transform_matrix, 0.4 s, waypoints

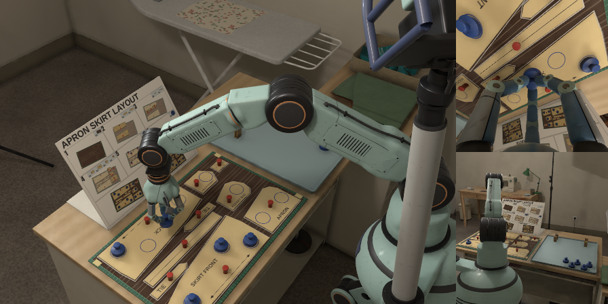R 523 319 102, -1 -2 -100, 89 45 -2, 12, tips 0 -14 146, 12 7 146, -12 8 146. Base. Camera -141 919 1126, 45 -60 -67, -80 -60 0
matrix: -0.447 0.895 -0.013 0.523 0.895 0.446 -0.015 0.319 -0.008 -0.018 -1.000 0.102; gripper: 0.012; thumb: 0.000 -0.014 0.146; index: 0.012 0.007 0.146; middle: -0.012 0.008 0.146
base: 0.000 0.000 0.000

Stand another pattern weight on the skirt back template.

matrix: -0.495 0.869 -0.005 0.544 0.869 0.495 -0.010 0.375 -0.006 -0.010 -1.000 0.075; gripper: 0.000; thumb: 0.000 0.003 0.138; index: -0.006 -0.003 0.135; middle: 0.007 -0.006 0.133
